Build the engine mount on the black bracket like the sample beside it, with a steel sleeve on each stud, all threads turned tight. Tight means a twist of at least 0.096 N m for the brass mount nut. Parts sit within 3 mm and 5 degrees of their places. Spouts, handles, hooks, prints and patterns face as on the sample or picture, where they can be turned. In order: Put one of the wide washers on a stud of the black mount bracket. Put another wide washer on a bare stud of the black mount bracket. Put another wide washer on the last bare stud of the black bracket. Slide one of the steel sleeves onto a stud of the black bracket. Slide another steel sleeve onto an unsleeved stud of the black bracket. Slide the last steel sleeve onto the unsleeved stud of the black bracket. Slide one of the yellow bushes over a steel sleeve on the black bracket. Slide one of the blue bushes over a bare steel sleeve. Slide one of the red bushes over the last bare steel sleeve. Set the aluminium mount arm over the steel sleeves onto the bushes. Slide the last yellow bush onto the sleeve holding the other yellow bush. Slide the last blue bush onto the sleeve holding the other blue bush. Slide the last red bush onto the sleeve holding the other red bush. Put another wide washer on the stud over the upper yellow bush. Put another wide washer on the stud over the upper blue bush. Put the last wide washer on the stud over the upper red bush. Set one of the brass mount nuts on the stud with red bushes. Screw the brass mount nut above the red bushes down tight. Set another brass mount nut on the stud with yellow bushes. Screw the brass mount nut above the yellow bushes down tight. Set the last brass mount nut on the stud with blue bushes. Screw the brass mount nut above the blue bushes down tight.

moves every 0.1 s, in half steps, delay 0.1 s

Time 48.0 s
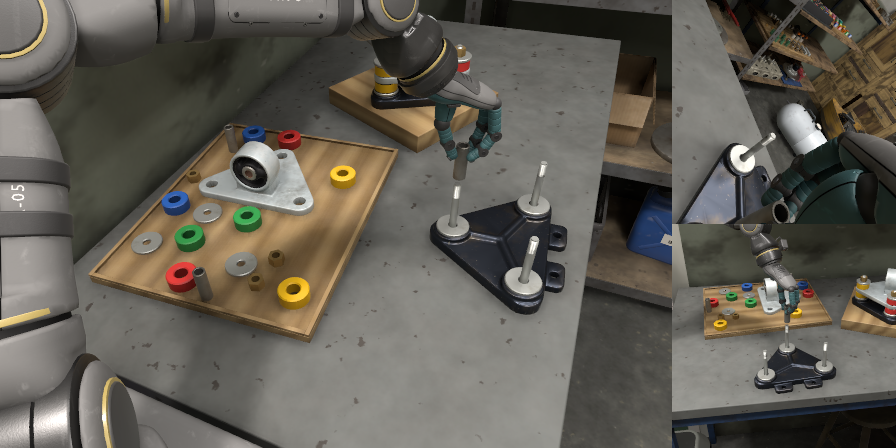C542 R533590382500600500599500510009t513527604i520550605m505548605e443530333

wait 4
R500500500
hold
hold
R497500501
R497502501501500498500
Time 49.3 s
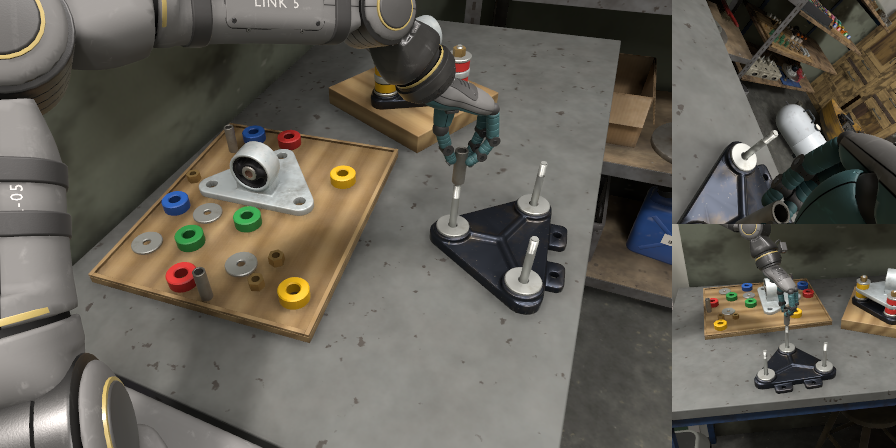C542 R532592382501600500599499510009t513527604i520550605m505548605e443530333

R501510498
R501514498
R500522500
R500532500
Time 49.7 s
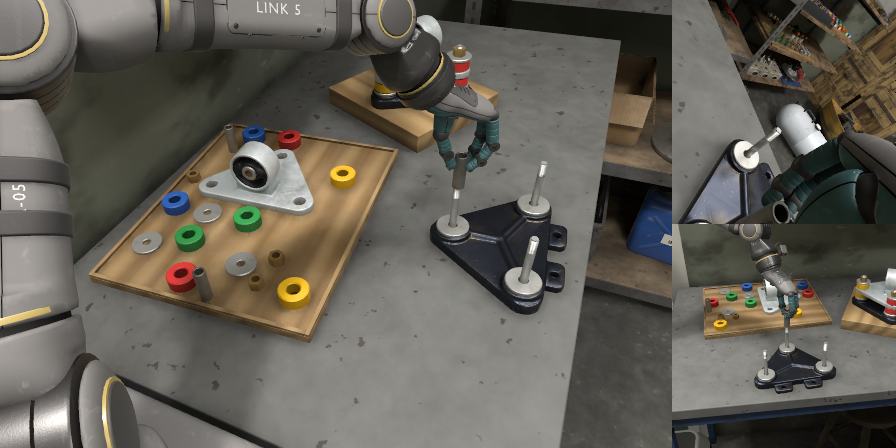C542 R532594382501600500599499510009t513527605i520550605m505548605e443531333

R500546500
R500556500
R502560501
R503554499
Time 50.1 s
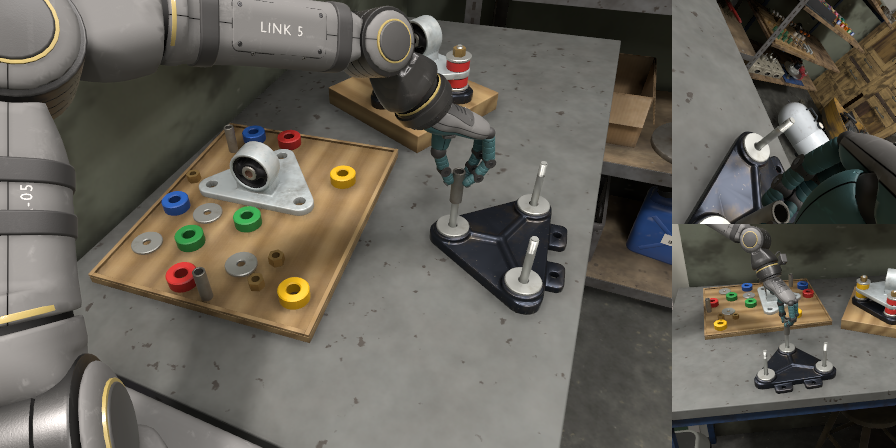C542 R532601382501600500599499510009t513527605i520550605m505548605e443533335

R503540499
R501528498
R501516498
R501510498
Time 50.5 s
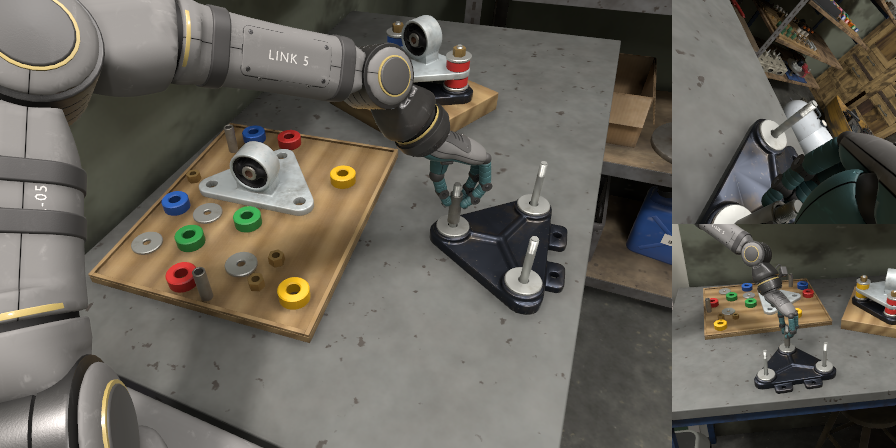C542 R532609382501600500599499510009t512527605i520549605m505548605e444535338

hold
hold
hold
Rt500503499i500498499m500499499
R502498501t500499500i500499500m500499500
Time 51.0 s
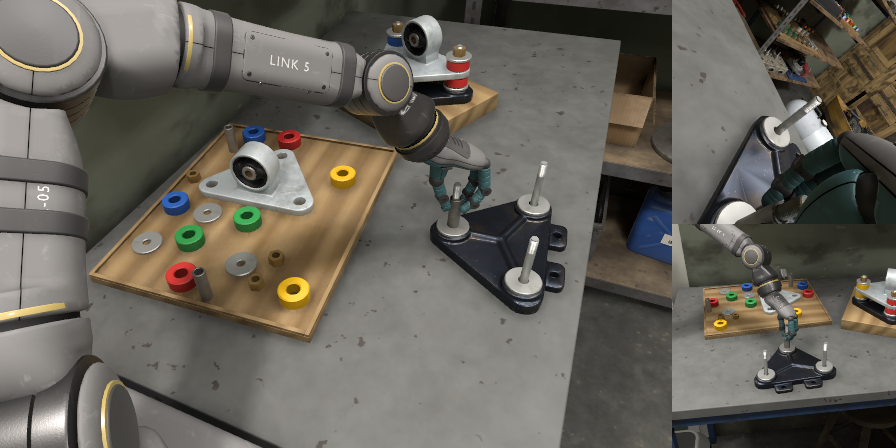C542 R532610382501600500599499510009t512527605i520550605m505548605e444536338

Ri500501500m500501500
Rt500499500i500502500m500502500
Rt500498500i500503500m500503500
Rt500497500i500503500m500504500
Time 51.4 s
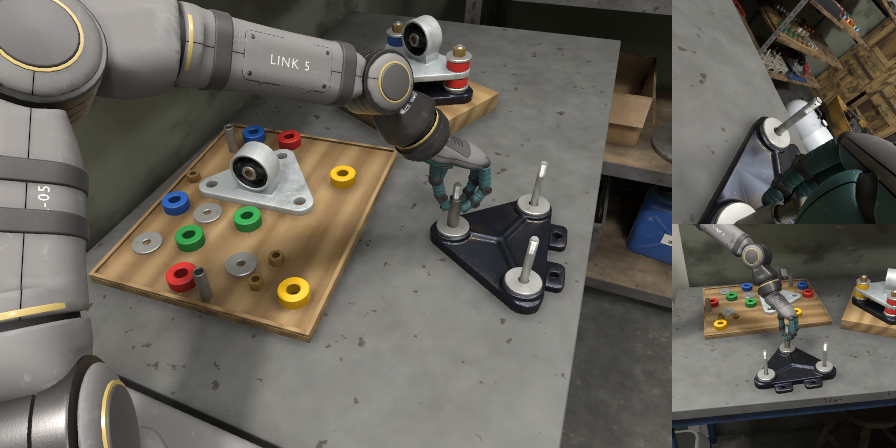C542 R532610382501600500599499510012t512526605i520551605m505549605e444536338

Rt500495500i500505500m500507500
Rt500497500
hold
hold
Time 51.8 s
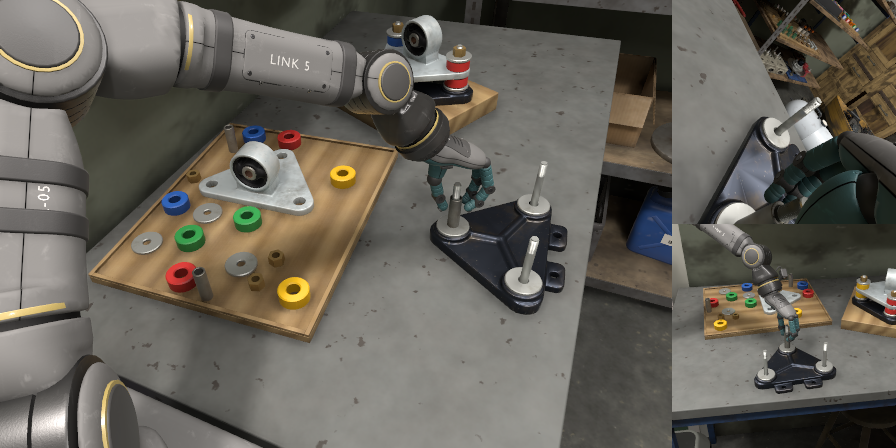C542 R532610382501600500599499510021t512522605i520555605m505555605e444536338

R501500498i500501500e506494495
Re520480485
Re533470476
Re539466471
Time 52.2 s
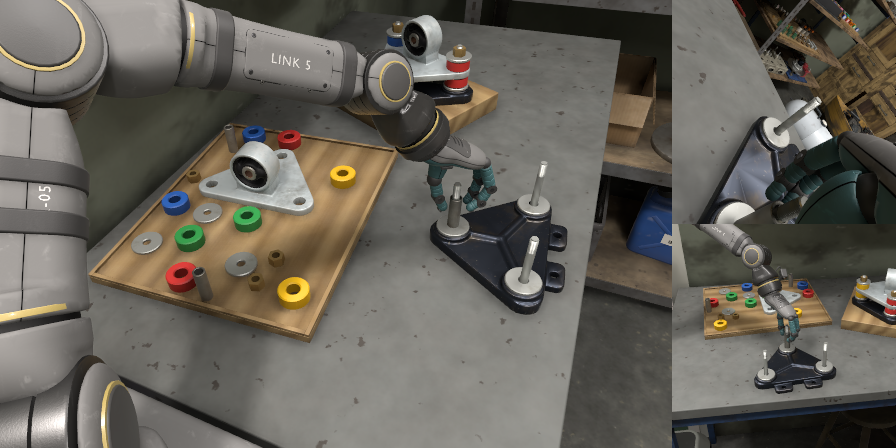C542 R532610382501600500599499510023t512521605i520557605m505557605e445535337

Re542468470
Re542472470
Ri500501500m501501500e542474470
R502492501t501498500i500502500m501503500e534480472
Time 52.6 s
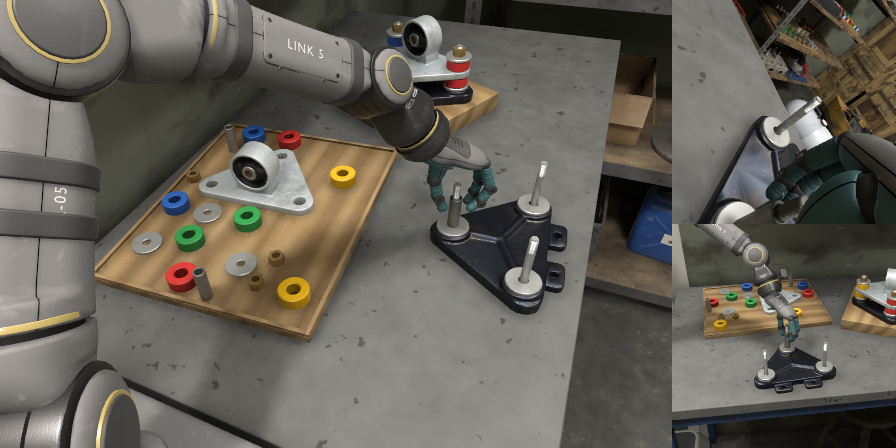C542 R532610382501600500599499510023t512521605i520557605m505557605e452529332

R500484500e523482477
R498466499
R497450498t500499500i500501500
R478440493500502500500
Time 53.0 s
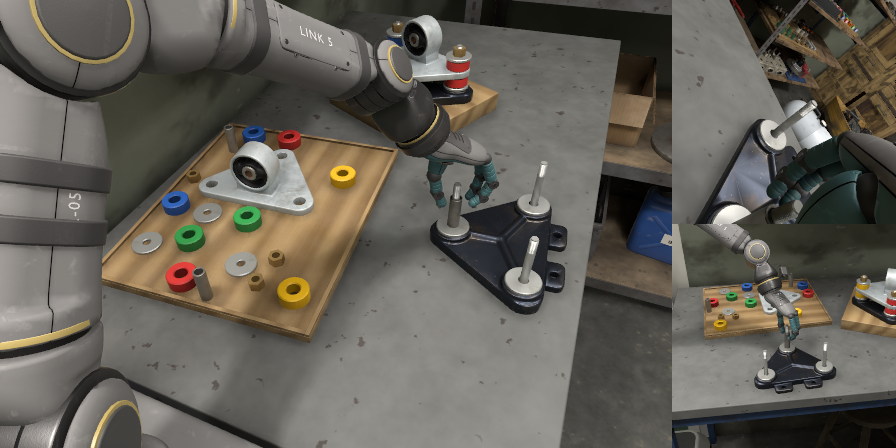C542 R532608382501600500599499510027t513520605i520559605m506559605e456525327

R454440486500504500500
R419458476500508500500
R394484467499510502500
R378504463499512502500
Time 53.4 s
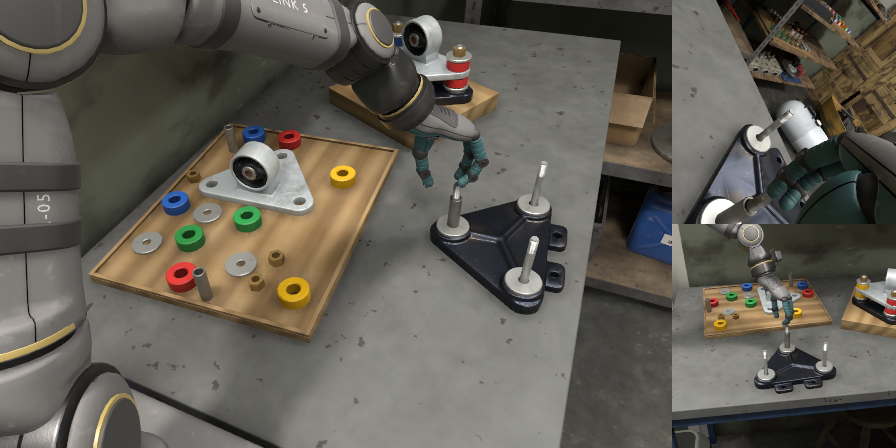C542 R526598380501600501600499508028t513519605i520559605m506560605e452520320

R371514458499512502500
R370516460499514502500
R371516458499514502500
R370516460499512502500
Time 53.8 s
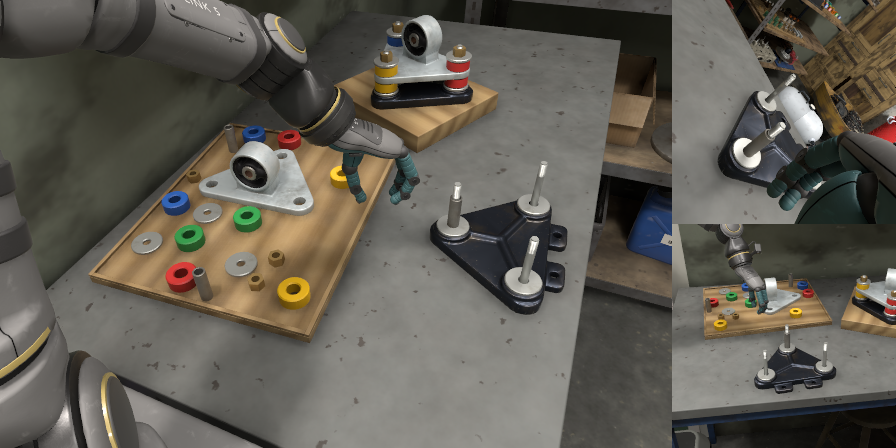C542 R504599373501600501600499501028t513519605i520559605m506560605e446514309

R368516459499512502500
R368516459499512502500
R370516460499514502500
R376514462499512502500
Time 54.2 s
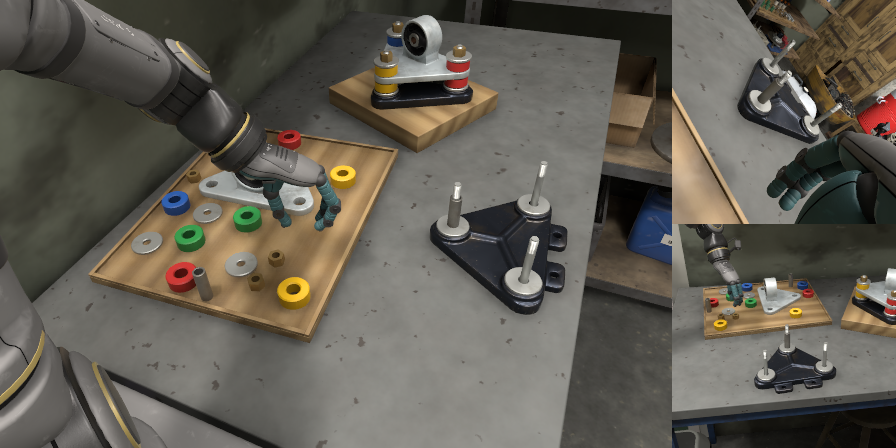C542 R481602366501600501600499494028t513519605i520559605m506560605e446512300

R382514463499512502500
R399514467499510502500
R418518475499508502500
R445520482
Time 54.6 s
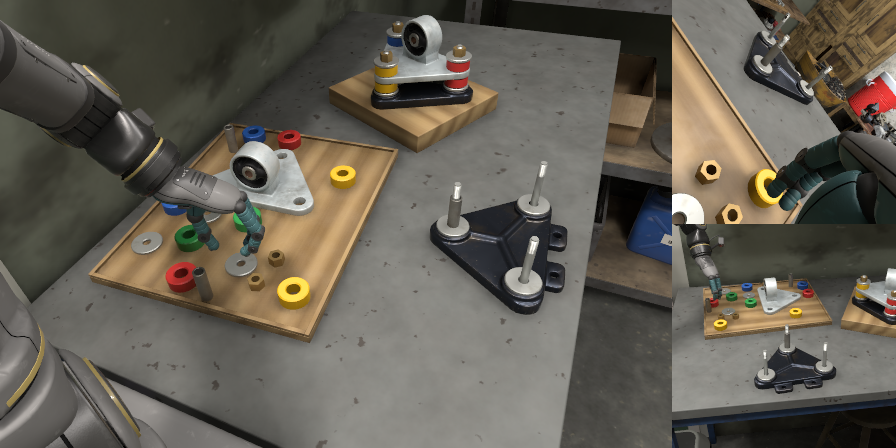C542 R460604360501600501599499487028t513519605i520559605m506560605e445512297

R466522489499504502500
R485516494
R496510499
hold
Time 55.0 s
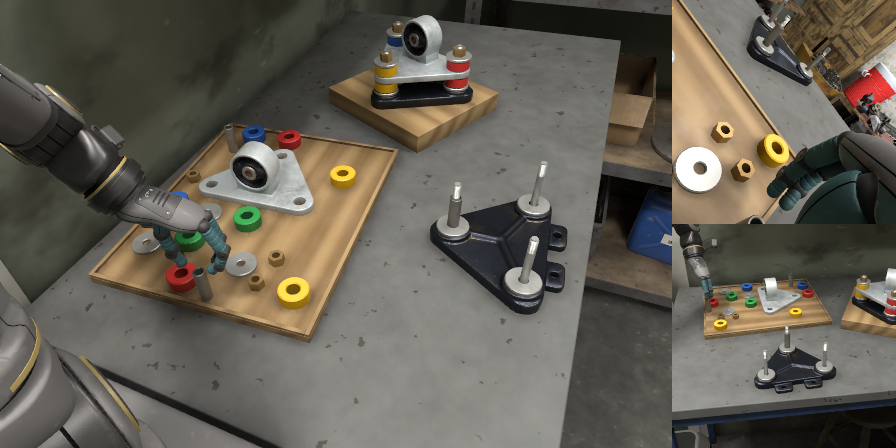C542 R452608357501600500599499484028t513519605i520559605m506560605e442512299

hold
hold
R502520501t500505500i500496500m500496500
R500536500t500506500i500495500m500495500
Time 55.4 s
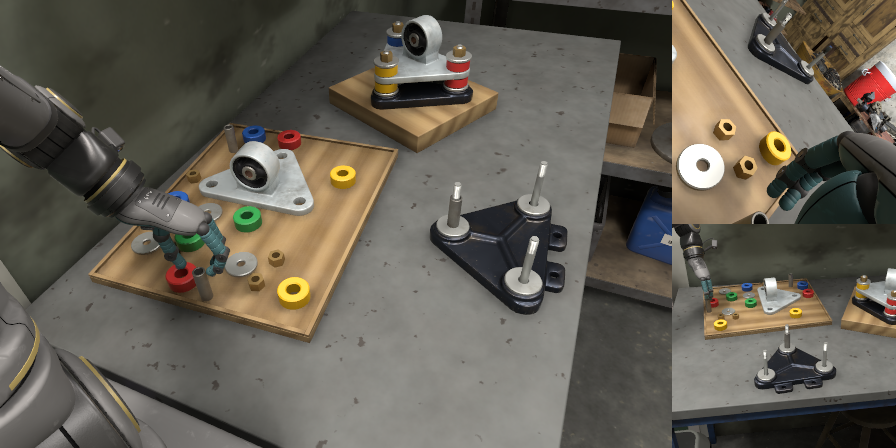C542 R452608357500600500599500484028t513519605i520559605m506560605e441512299

R500538500i500495500m500495500
R500522500t500505500i500495500m500495500
Rt500505500i500495500m500495500
Rt500505500i500495500m500495500
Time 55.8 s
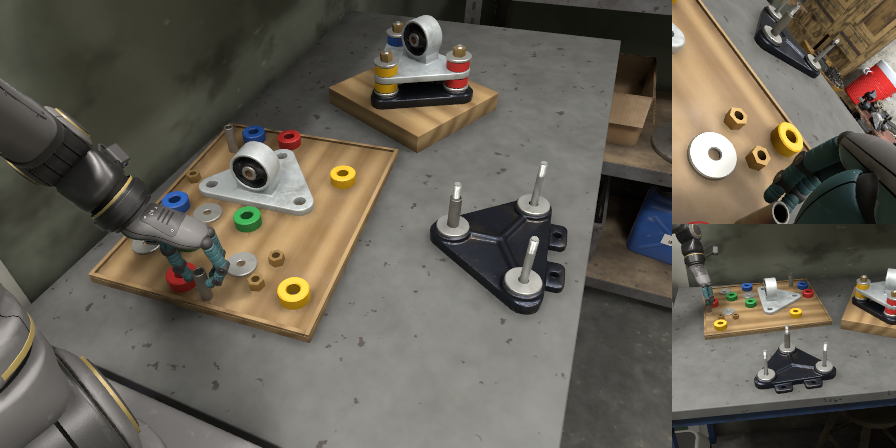C542 R452614357500600500599500484015t513526605i520553605m506554605e438513302

Rt500505500i500494500m500494500
Rt500501500i500497500m500499500
Rt500506498i500498499m499498499
Rt501510496i499497498m499497497
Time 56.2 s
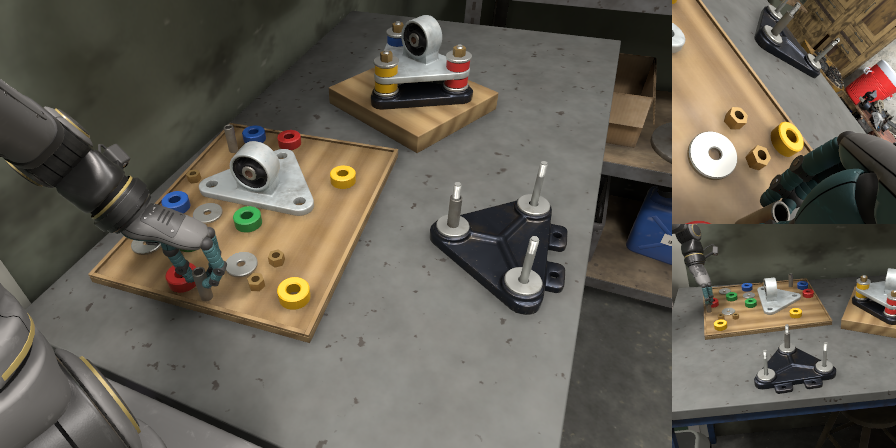C542 R452614357500600500599500484011t513527605i520549606m506551606e438513303

hold
Rt501510497i499495499m500494498
R503492499t501509498
R507482500
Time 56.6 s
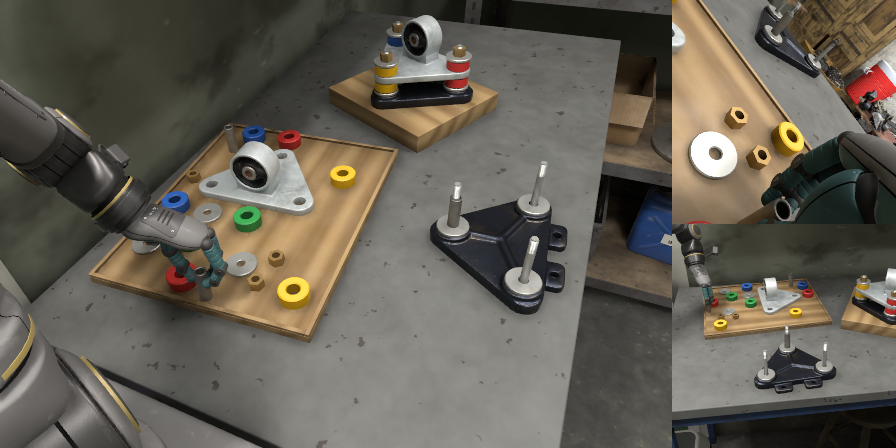C542 R452614357500600500599500484008t513529604i520550606m505551605e438513303

R518470502i499495498m500495498
R535462505500498500500
R562464508
R587468511500496500500
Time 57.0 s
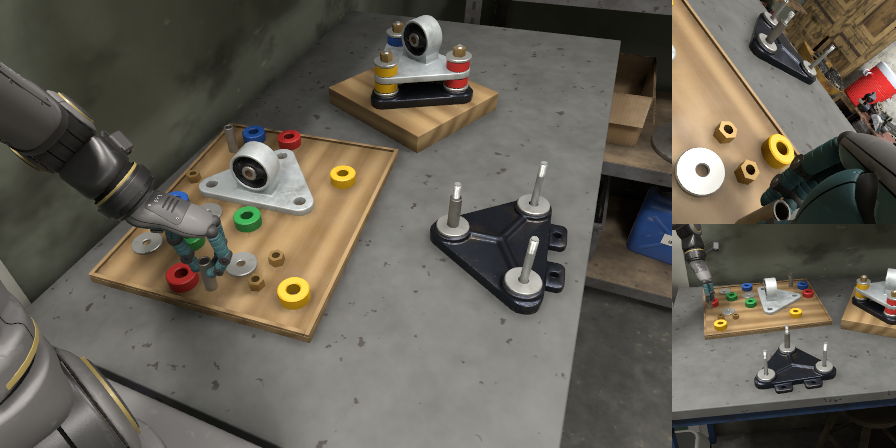C542 R455609358500600500599500485008t513529605i520549605m506550605e441512300

R610474512500496500500
R624474514500496500500
R632474512500496500500
R633474511500496500500
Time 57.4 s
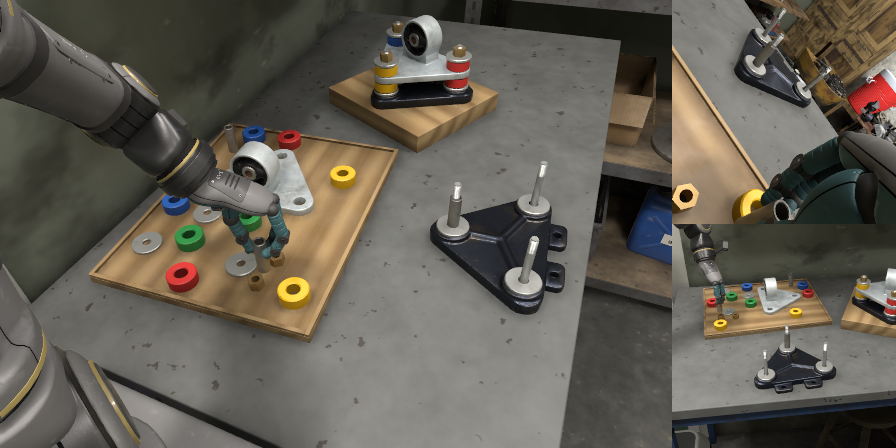C542 R474604360499600500599501487008t513529605i520549605m506550605e447511297

R634472506500494500500
R633472504501494498500
R633472501501494498500
R632472498
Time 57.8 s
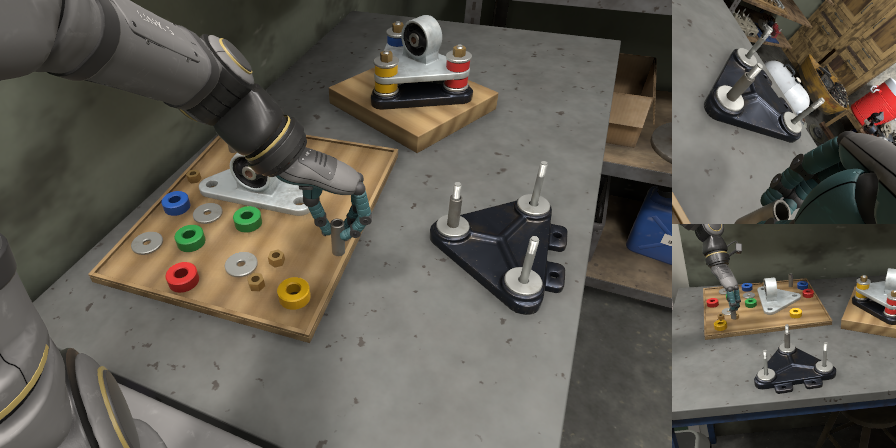C542 R497599361499600500599501490008t513529605i520549605m506550605e450511297

R632472498501494498500
R633470494
R632470491499494497500
R630470490499494497500
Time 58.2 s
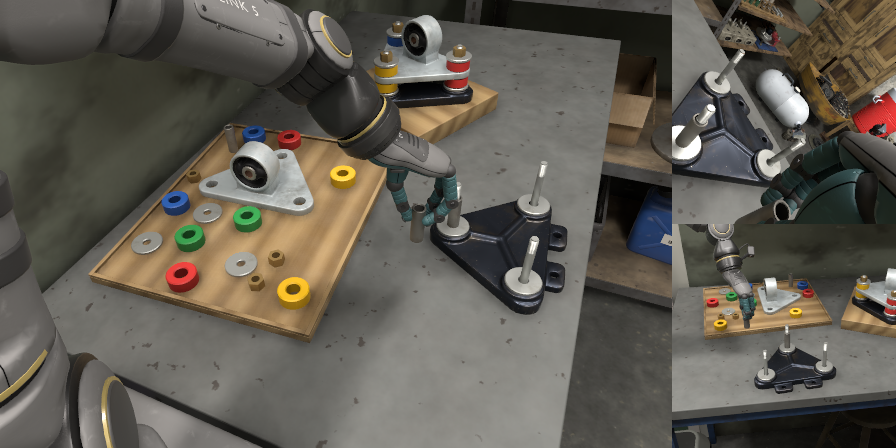C542 R520594360499600500600501493008t513529605i520549605m506550605e451512302

R623472487
R611476486500496500500
R592484485500496500500
R577492487
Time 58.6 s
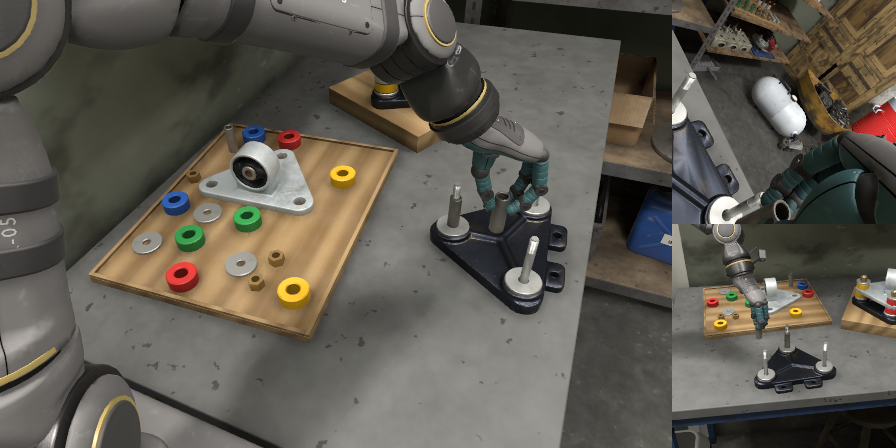C542 R541590358500600500600500495008t513529605i520549605m506550605e455515311

R552502492501496498500
R531510494
R513510499
hold
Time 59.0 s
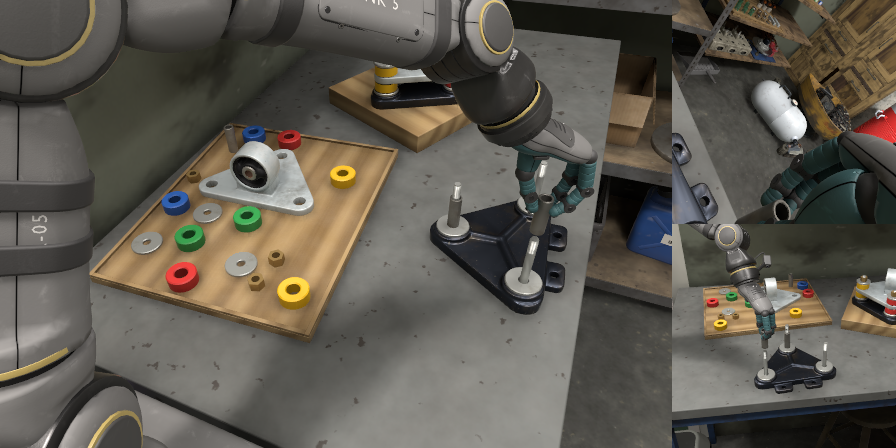C542 R549590357500600500600500497008t513529605i520549605m506550605e460518315

hold
R500500500
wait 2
R498500499
R497502501
R497504501
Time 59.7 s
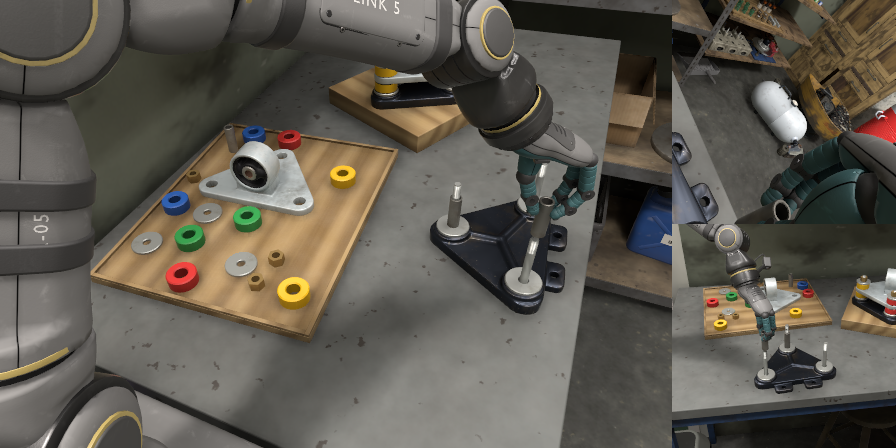C542 R549591356500600500600500498008t513529605i520549605m506550605e460518315

R500506500
R500510500
R500512500
R500512500
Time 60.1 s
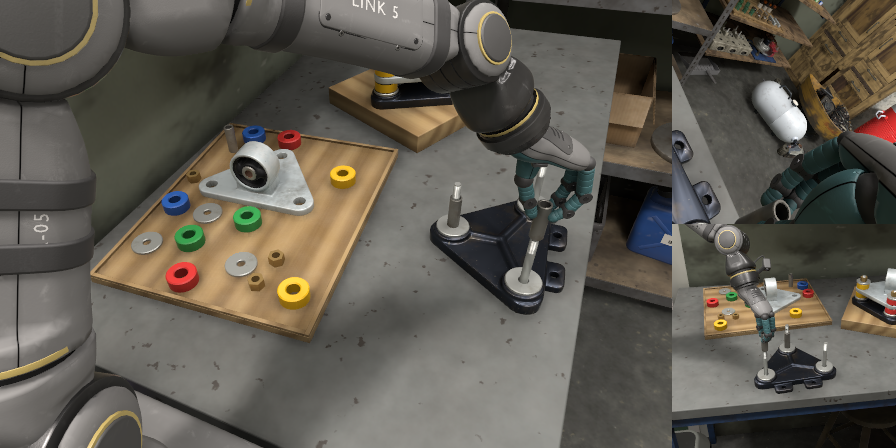C542 R549592356500600500600500498008t513529605i520549605m506550605e460518315

R500514500
R500522500
R500532500
R502546501
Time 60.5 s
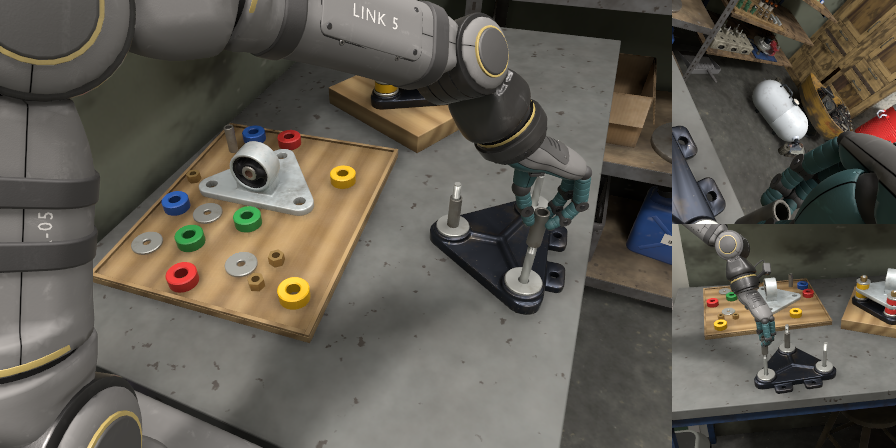C542 R549595356500600500600500498008t513529605i520549605m506550605e461519316

R503556499
R501560498
R501554498
R500540500
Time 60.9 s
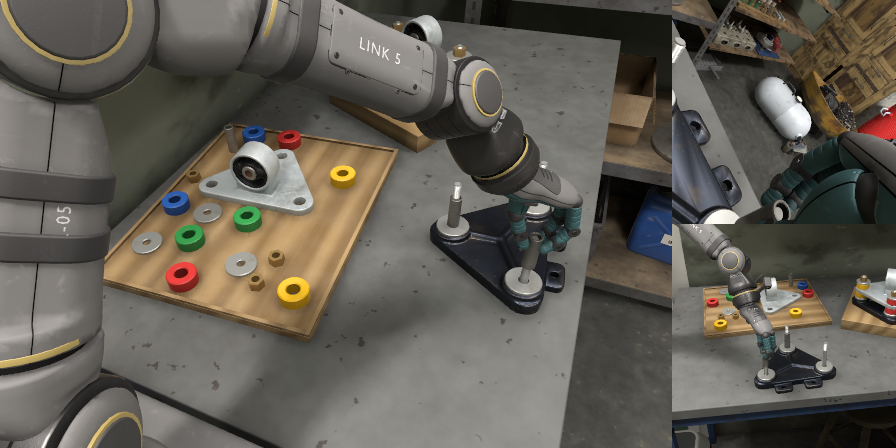C542 R549605356500600500600500497008t513529605i520549605m506550605e462521320

R500530500
R500518500
hold
R502502501
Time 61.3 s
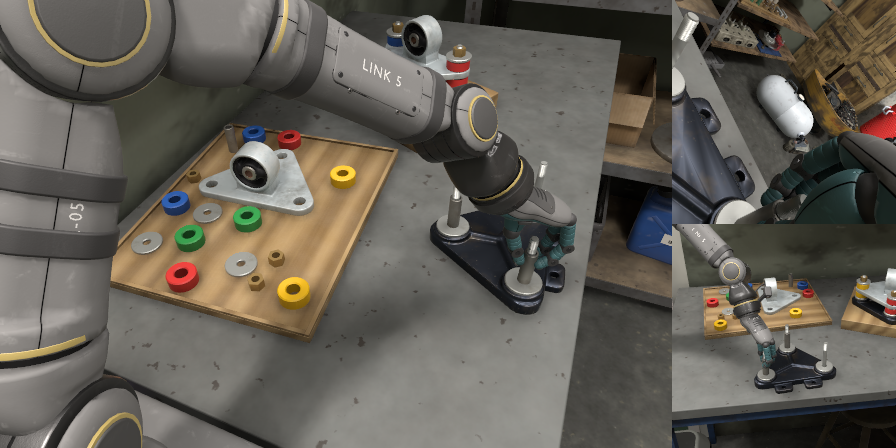C542 R549610356500600500600500498008t513529605i520549605m506550605e463523323

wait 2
Rt501505498i499498499m500498499
Rt500501500i500500501m500499500
R503498499t500499500i500501500m500501500
Rt500498500i500502500m500502500
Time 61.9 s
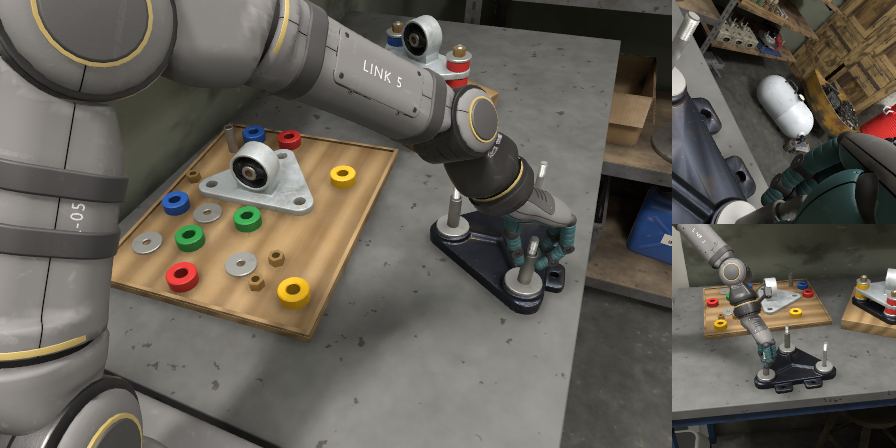C542 R549610357500600500600500498009t513528605i520550606m506550605e463523323

Rt500498500m500503500
Rt500498500i500503500m500503500
Rt500494500i500506500m500505500
R500500500t500496500i500505500
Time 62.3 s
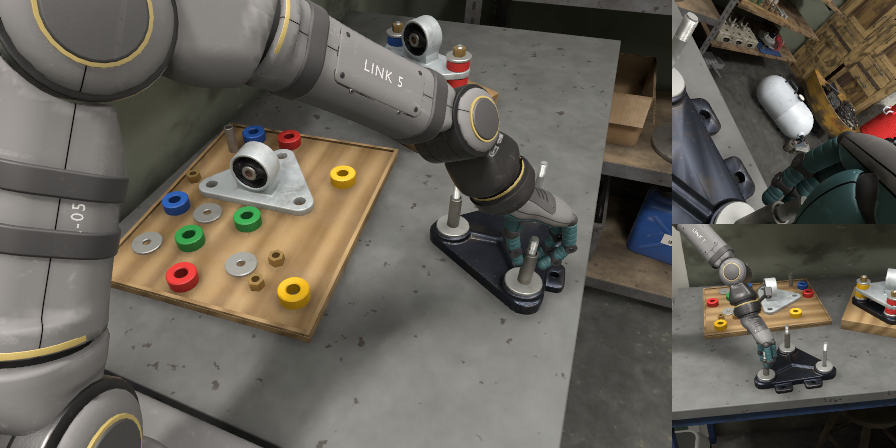C542 R550610356500600500600500498014t513526605i520552606m506553606e463523323

hold
hold
R500490500
R500480500t500498500i500503500m500503500
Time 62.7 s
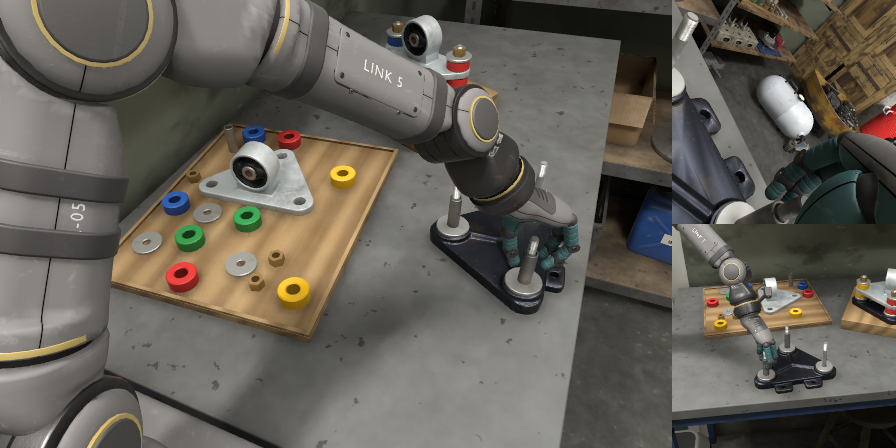C542 R549610356500600500600500498023t512522605i520557606m506557606e463523323

R499460502
R494446505500498500500
R478436519500490500500
R459438535500480500500
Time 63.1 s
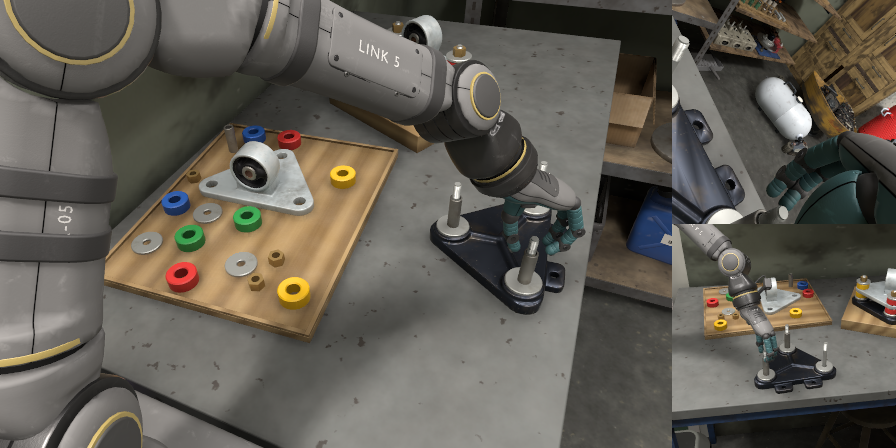C542 R549603357500600500600500498027t512520605i520559606m506559606e462521321

R432458558500468500500
R412482573500460500500
R398498583499456502500
R394504588499454502500
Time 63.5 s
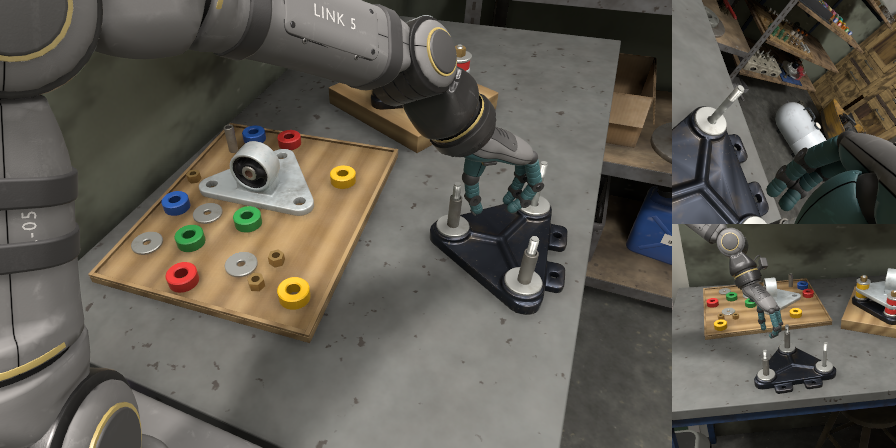C542 R537596367501600500598499517027t512520605i520560606m506560606e457517314

R394504588500452500500
R394504588500452500500
R395502586502452501500
R394502588501454503500
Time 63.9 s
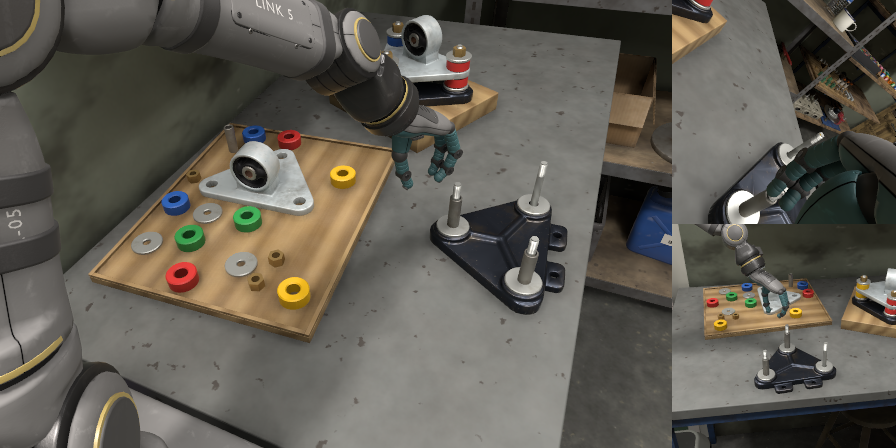C542 R518597382501600500590500544027t512520605i520560606m506560606e453516312

R395504586501454503500
R394504588500454500500
R395504586500452500500
R394502588500452500500
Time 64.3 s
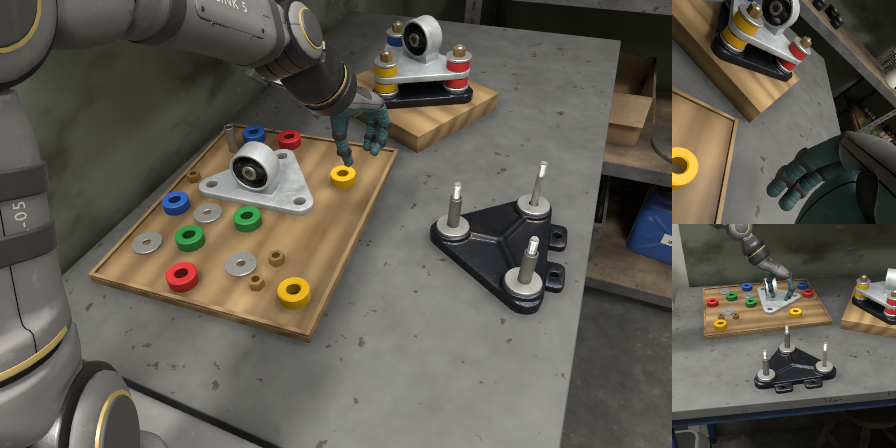C542 R499598397500600500574500568027t512520605i520560606m506560606e451516314

R395502586502452501500
R395504586502452501500
R395506586502452501500
R398508586500454500500
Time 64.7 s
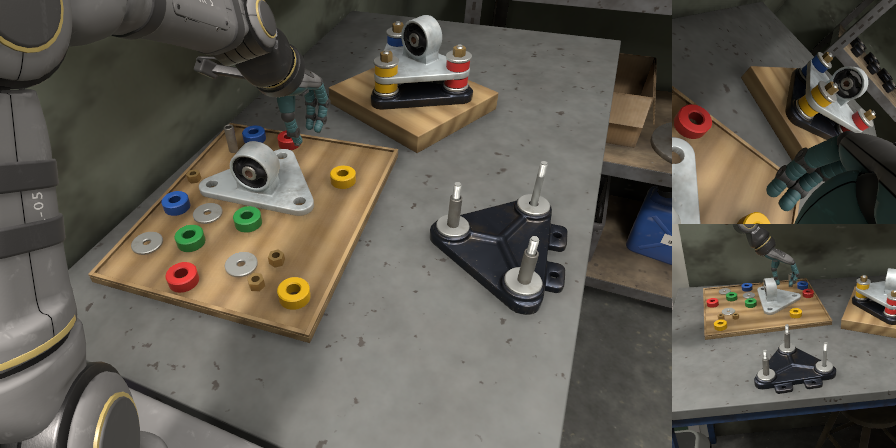C542 R480598412500600500551500586027t512520605i520560606m506560606e450519319

R398514586499454502500
R399520584501454503500
R404524580502456501500
R412526573502460501500
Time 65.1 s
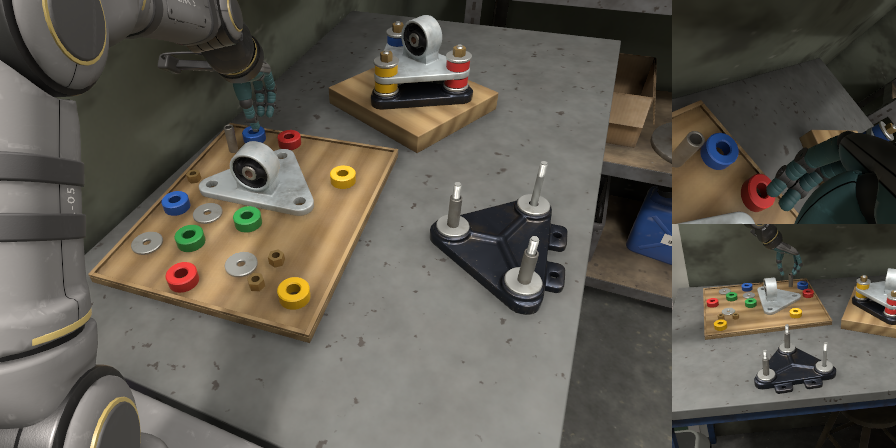C542 R462601427500600499525501597027t512520605i520560606m506560606e451525327

R428526560502468501500
R444526547502474501500
R465524530502484501500
R480522518502490501500
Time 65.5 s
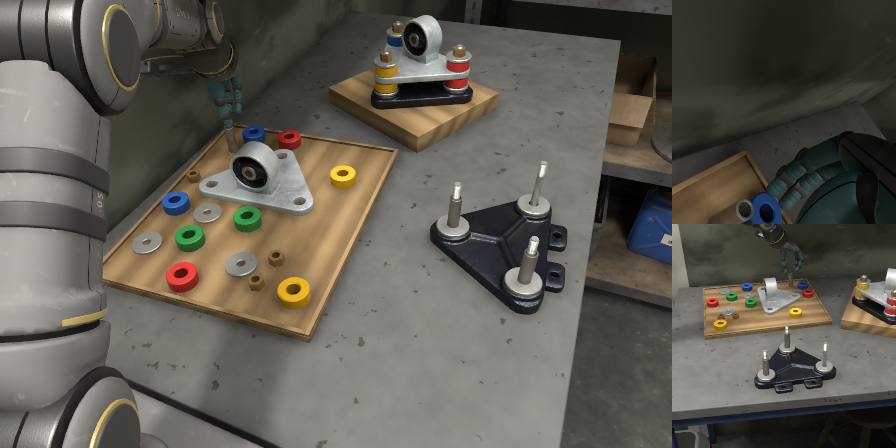C542 R449606438500600499506501600027t512520605i520560606m506560606e451533336

R493514507
hold
hold
R501498498500500500500
hold
